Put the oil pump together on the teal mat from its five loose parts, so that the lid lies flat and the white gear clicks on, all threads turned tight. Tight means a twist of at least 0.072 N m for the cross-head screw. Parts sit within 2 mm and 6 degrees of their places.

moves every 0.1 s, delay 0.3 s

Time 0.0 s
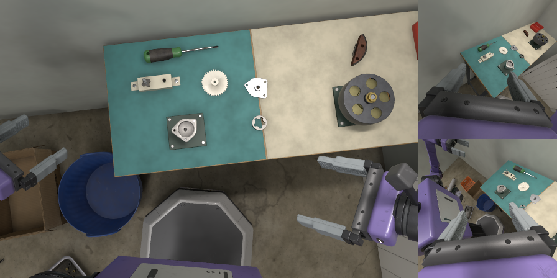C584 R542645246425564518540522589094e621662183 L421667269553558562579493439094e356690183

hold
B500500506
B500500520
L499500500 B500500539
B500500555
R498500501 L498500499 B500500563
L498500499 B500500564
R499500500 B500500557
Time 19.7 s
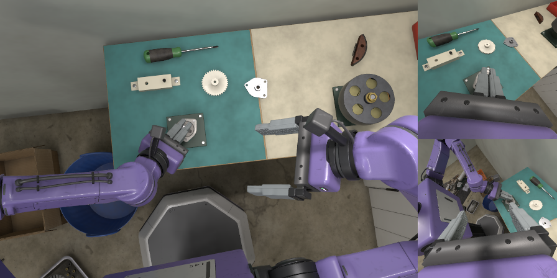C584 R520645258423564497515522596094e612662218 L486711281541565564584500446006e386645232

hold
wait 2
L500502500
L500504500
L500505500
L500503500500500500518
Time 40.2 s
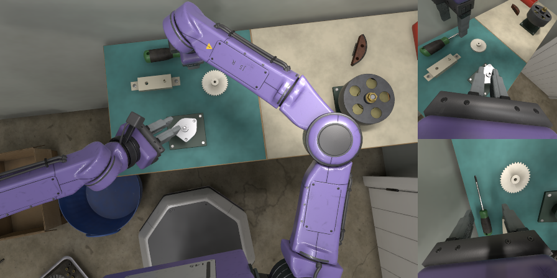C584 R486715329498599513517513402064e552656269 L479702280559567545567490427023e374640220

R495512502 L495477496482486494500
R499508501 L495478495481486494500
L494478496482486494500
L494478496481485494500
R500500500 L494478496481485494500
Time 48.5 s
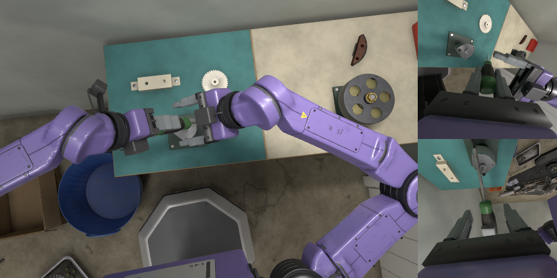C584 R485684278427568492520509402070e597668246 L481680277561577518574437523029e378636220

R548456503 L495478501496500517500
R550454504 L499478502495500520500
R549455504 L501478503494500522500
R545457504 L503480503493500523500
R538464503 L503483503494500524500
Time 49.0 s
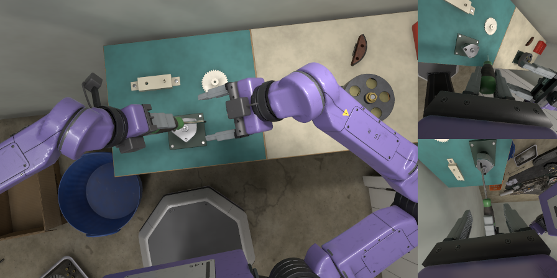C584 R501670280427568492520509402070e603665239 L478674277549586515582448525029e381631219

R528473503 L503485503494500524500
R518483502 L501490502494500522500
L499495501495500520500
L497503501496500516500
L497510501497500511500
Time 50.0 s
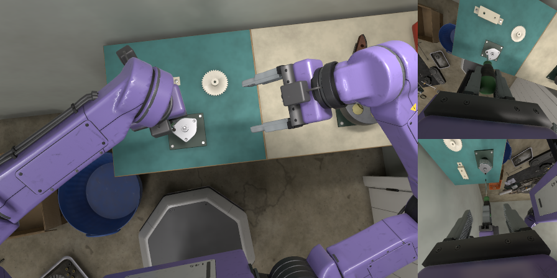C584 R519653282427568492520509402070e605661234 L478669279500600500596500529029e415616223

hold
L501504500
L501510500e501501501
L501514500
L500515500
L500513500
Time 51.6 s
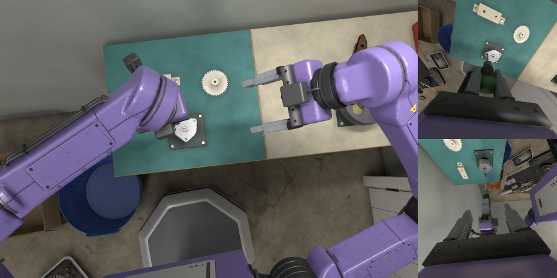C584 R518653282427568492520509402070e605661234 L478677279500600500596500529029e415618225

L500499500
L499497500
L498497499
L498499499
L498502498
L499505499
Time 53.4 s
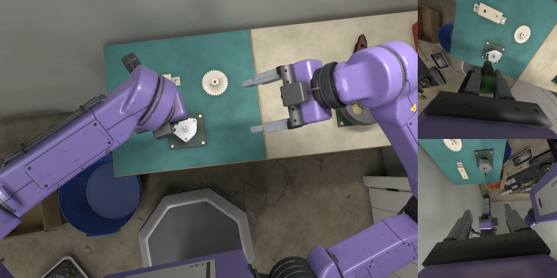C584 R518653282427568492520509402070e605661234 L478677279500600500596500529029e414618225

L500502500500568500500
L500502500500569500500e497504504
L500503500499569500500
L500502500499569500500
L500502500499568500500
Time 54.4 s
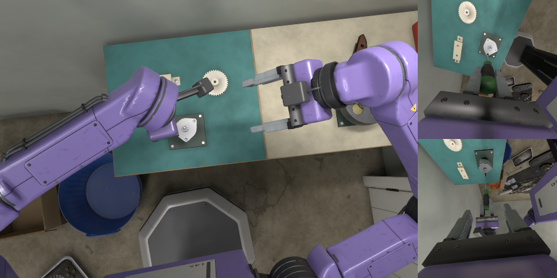C584 R519653282427568492520509402070e606661234 L478678279499600501515501401029e411622228

L499502499500569500500e499502501
L499502500499565500500
L500502500499547501500
hold
hold
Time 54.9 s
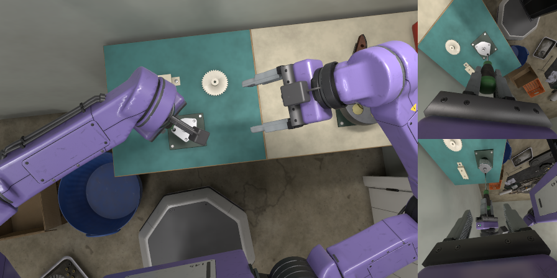C584 R519653282427568492520509402070e606661234 L478678279501600501427501432029e409624229

hold
hold
hold
L499499500500500500500
L500497500500496500500
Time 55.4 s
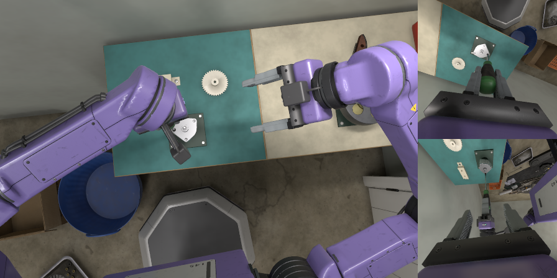C584 R519653282427568492520509402070e605661234 L478678279500600501406501467029e410624229

L500497500500477500500
L500497499500455500500
L500498499500438500500
L500499499500431500500
L500499500500428500500
L499500500500428500500e504494496
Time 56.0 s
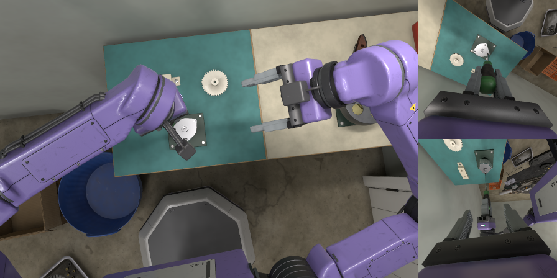C584 R518653282427568492520509402070e605661234 L478677279501600501414501448029e410624229

L499500500500427500500
L500500500500428500500
L500500499500428500500
L500499500500428500500
L500500500500427500500
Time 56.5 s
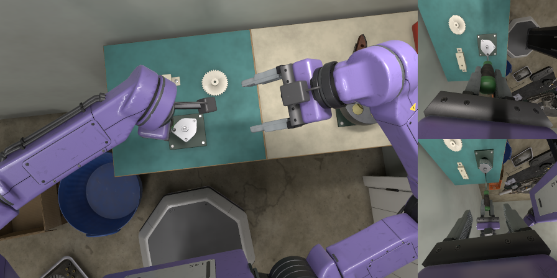C584 R518653282427568492520509402070e605661234 L478677279500600501498501400029e411622227

L500500500500427500500
L500500500500427501500e506493495
L499499500500428501500
L500499499500428500500
L500500499500428500500
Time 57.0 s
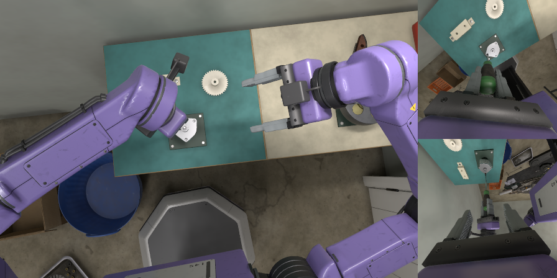C584 R518653282427568492520509402070e605661234 L478677279500600500585500447029e412620226

L500500499500428500500
L500499500500427500500e507493493
L500499500500427500500
L500499500500427500500
L500500500499428500500
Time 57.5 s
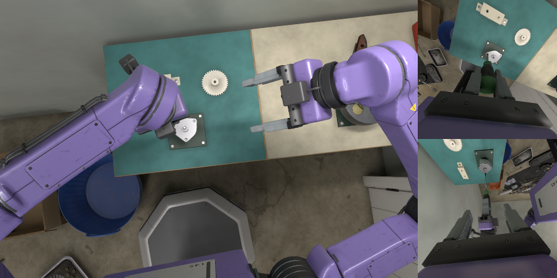C584 R518653282427568492520509402070e606661234 L478677279499600500589501545029e414618224

L500500500499428500500
L500500500500428500500e510491491
L500500500500431500500
L500502499500450500500
L499504499500476500500
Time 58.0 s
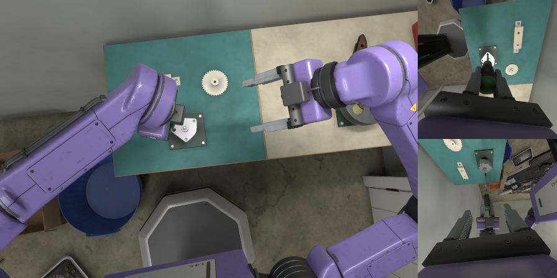C584 R518653282427568492520509402070e605661234 L478677279500600499507501600029e417615222

L499504500500513500500
L500503500500543500500
L500503500500563500500
L500502500500570500500
L499502500500573500500
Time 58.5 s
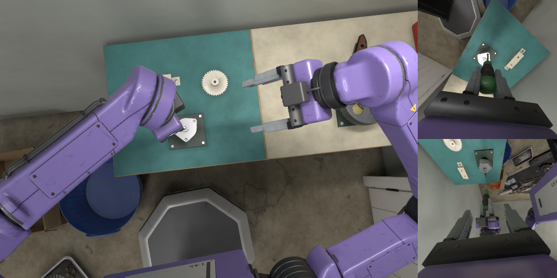C584 R518653282427568492520509402070e605661234 L478678279501600500450500587029e419613219

L499502500500573499500
L499502500499574499500e494507507
L499502501499573500500
L500502500500574500500
L500502500500573500500
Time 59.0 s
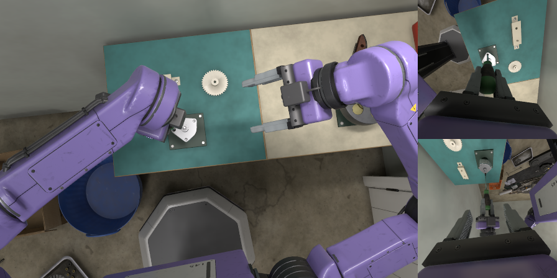C584 R519653282427568492520509402070e605661234 L478678279499600500541500591029e416616223

L500502500500574499500
L499502501499573499500
L499502500499574499500
L500502500500574499500
L500502500500574499500e496504503
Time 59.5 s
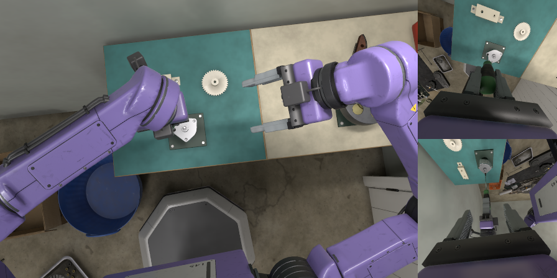C584 R519653282427568492520509402070e605661234 L478678279499600500599501512029e414619225

L500502500500573500500
L500502500500573500500
L500502500500573500500
L500502500499574499500
L500502500499574499500
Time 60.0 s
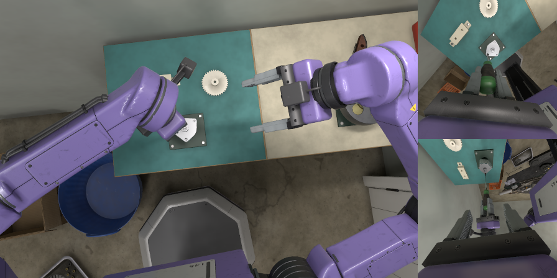C584 R518653282427568492520509402070e605661234 L478678279499600501561501421029e412621227

L500502500499574499500
L500502500499573500500
L500502500500573500500
L500502500499570500500
L499502500499551499500
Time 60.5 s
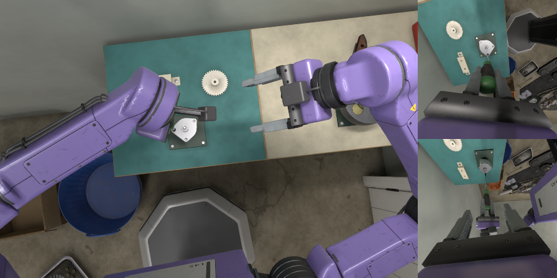C584 R518653282427568492520509402070e605661234 L478678279500600501463501407029e411623228

hold
L499502500500511500500
hold
hold
hold
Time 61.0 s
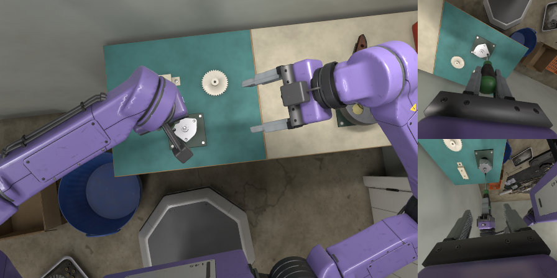C584 R518653282427568492520509402070e605661234 L478678279501600501407501464029e410625229

L499499500
L499497500499496500500
L499497500499477500500e502496497
L500497500499455500500
L500498500500438500500
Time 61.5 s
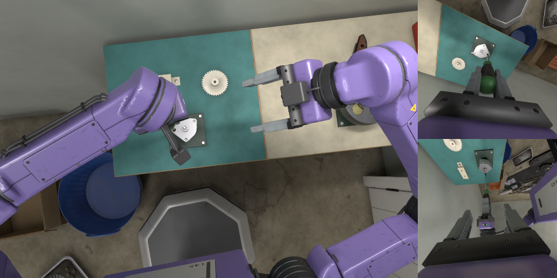C584 R518653282427568492520509402070e605661234 L478678279501600501406501467029e410625229

L500499499501431500500
L500500500501428500500
L499500500500428500500
L500500500500427500500e504494496
L500499500500427500500
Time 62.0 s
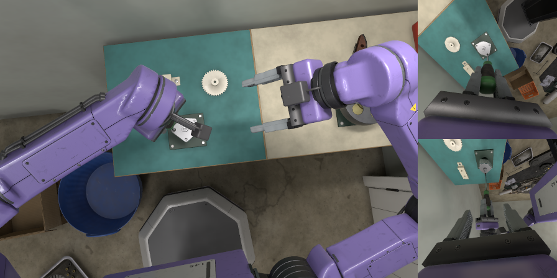C584 R518653282427568492520509402070e605661234 L478677279500600501449501414029e410623228

L500499500500427500500
L500499499500428500500
L499500500500428500500
L500500500500428500500
L500500500500427501500
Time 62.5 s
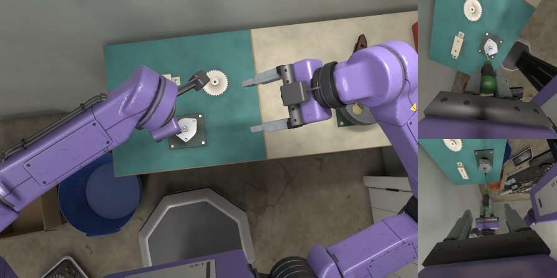C584 R519653282427568492520509402070e605661234 L478677279500600501548501412029e412621227

L500499499500427501500e507493494
L500499499500428501500
L500499499500428500500
L500500500500428500500
L499500500500427500500
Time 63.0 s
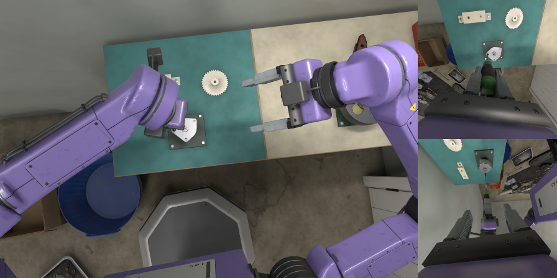C584 R518653282427568492520509402070e605661234 L478677279499600500600501496029e413620226

L499500500500427500500e506492493
L500499500500427500500
L500499500500428500500
L500500499500428500500
L500500500500428500500
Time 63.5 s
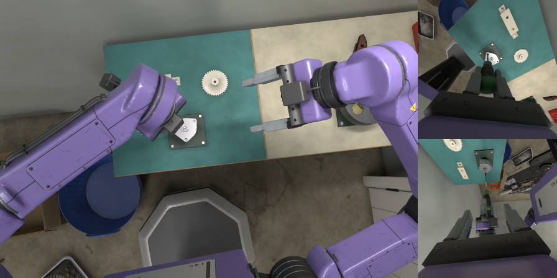C584 R518653282427568492520509402070e605661234 L478677279500600499555501584029e415617224

L500500500500431500500
L500502500500450500500
L500504500500476500500
L500504499500513500500e500501501
L500503500500543500500e497504504
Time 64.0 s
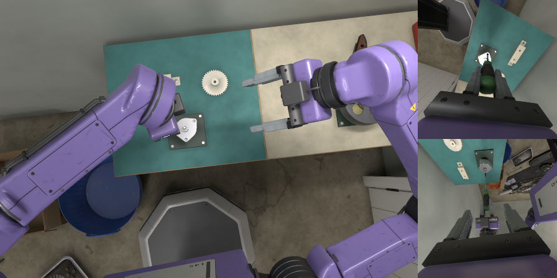C584 R518653282427568492520509402070e605661234 L478677279501600500458501591029e418614220

L500502500500563500500
L500502500500570500500
L499502500500572500500
L499502500500573499500
L499502500499573499500
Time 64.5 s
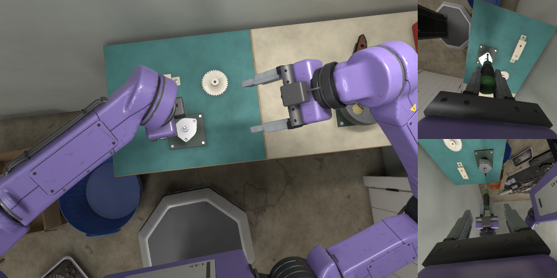C584 R519653282427568492520509402070e605661234 L478678279500600500491500600029e418614221

L499502500500574500500
L500502500500574500500
L500502500500574500500e495506505
L500502501500573500500
L499502501500573499500
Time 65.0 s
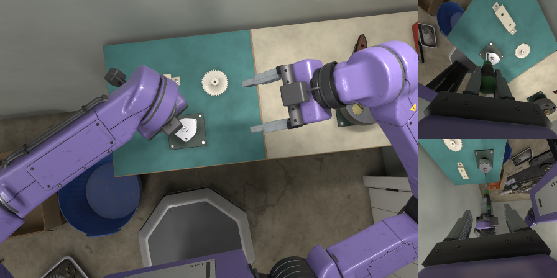C584 R518653282427568492520509402070e605661234 L478678279499600500580501559029e415618224

L499502501500573499500
L499502500500573499500
L500502500500573500500
L500502500500574500500
L500502501500574500500e497504503
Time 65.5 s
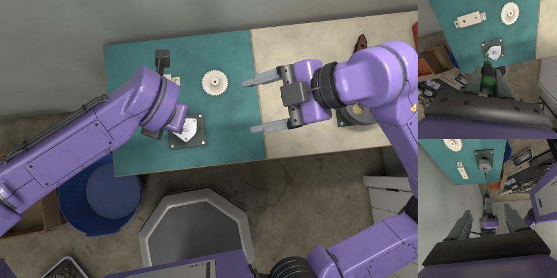C584 R518653282427568492520509402070e605661234 L478678279499600500592501462029e413620226

L500502501499574500500
L500502500499573500500
L500502500500573500500
L500502500500573499500
L500502500500573499500
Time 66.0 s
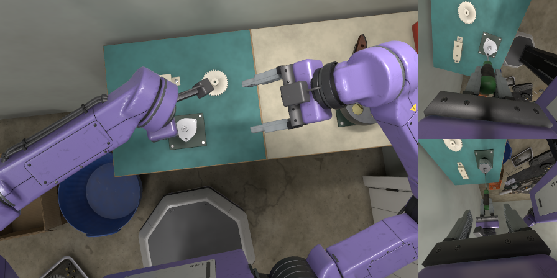C584 R518653282427568492520509402070e605661234 L478678279500600501514501401029e411622227

L500502500499574499500
L500502500499570500500
L500502500499551500500
hold
hold
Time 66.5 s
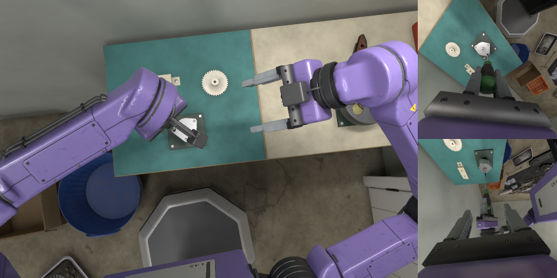C584 R518653282427568492520509402070e605661234 L478678279500600501422501437029e410624229

hold
hold
hold
L500499500
L499497500500497500500
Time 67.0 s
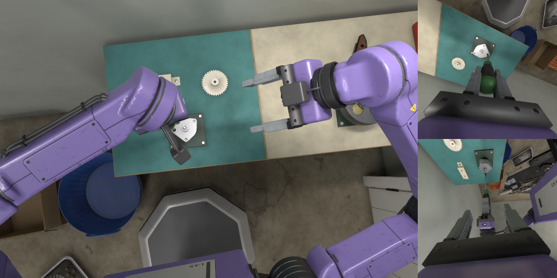C584 R518653282427568492520509402070e605661234 L478678279500600501406501466029e410625229

L499497500500478500500e501496497
L499497500500455500500
L500498500500437500500
L500499499500430500500
L500500500500428500500
L500500500500428500500e503495496
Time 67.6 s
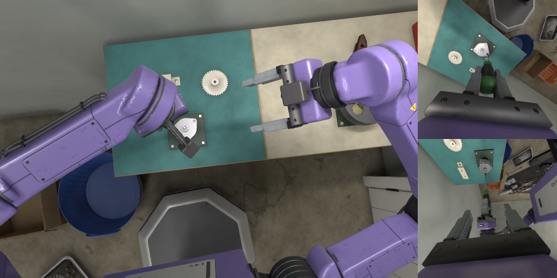C584 R518653282427568492520509402070e605661234 L478677279500600501419500441029e410624229

L500500500500428500500
L500499500500428500500
L500499499500428500500
L499500500500428500500
L499500500500428501500
